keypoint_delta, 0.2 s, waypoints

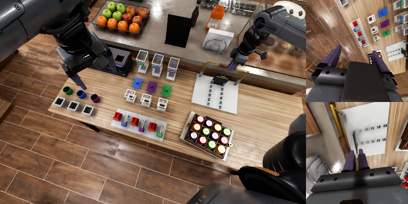R 440 641 498, -1 100 0, -28 -1 -96, 14. L -170 361 248, 0 100 0, 80 0 60, 94. Base. Camera 1605, 0 91 40, 100 0 0

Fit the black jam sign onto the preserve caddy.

R501536501500500500500500500 L500500500 B500500500
